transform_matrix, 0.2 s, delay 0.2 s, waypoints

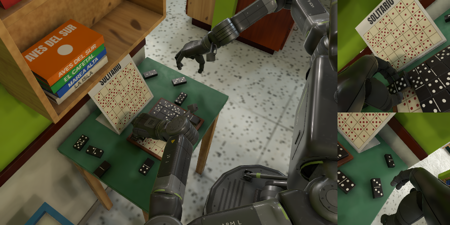R 477 -268 71, 0 -1 -100, 100 0 0, 64, tips 15 7 124, 24 86 126, 7 86 126, -10 40 66, -21 39 60. L 537 49 54, 25 -6 -97, -94 23 -26, 23, tips 15 -27 124, 24 -65 125, 6 -65 125, -10 -43 56, -22 -42 51. Base. Camera 301 473 877, 19 -53 -83, -94 -34 0
right matrix: 0.004 1.000 -0.002 0.477 1.000 -0.004 -0.010 -0.268 -0.010 -0.002 -1.000 0.071; gripper: 0.064; thumb: 0.015 0.007 0.124; index: 0.024 0.086 0.126; middle: 0.007 0.086 0.126; ring: -0.010 0.040 0.066; little: -0.021 0.039 0.060
left matrix: -0.235 -0.938 0.254 0.537 -0.972 0.226 -0.063 0.049 0.002 -0.262 -0.965 0.054; gripper: 0.023; thumb: 0.015 -0.027 0.124; index: 0.024 -0.065 0.125; middle: 0.006 -0.065 0.125; ring: -0.010 -0.043 0.056; little: -0.022 -0.042 0.051
base: 0.000 0.000 0.000

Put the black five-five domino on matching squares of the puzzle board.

right matrix: 0.004 1.000 -0.002 0.477 1.000 -0.004 -0.009 -0.268 -0.009 -0.002 -1.000 0.070; gripper: 0.065; ring: -0.010 0.041 0.065
left matrix: -0.235 -0.939 0.252 0.534 -0.972 0.228 -0.056 0.052 -0.005 -0.259 -0.966 0.041; gripper: 0.008; thumb: 0.016 -0.042 0.121; index: 0.023 -0.060 0.123; middle: 0.006 -0.059 0.123; ring: -0.010 -0.044 0.055; little: -0.021 -0.041 0.052
